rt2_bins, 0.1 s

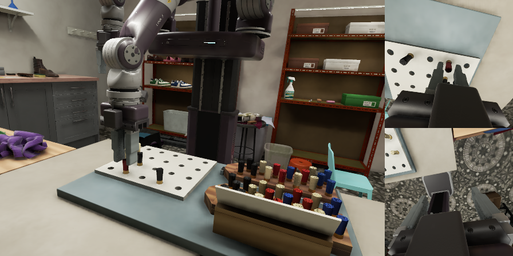R 318 -202 248, 0 0 -100, 0 -100 0, 94. L 537 33 66, 0 1 -100, 1 -100 -1, 25. Base. Camera 915 362 270, -88 -39 -25, -42 91 6

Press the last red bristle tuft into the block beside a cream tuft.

0 128 128 128 128 128 128 0 128 128 125 127 128 128 187 128 128 128
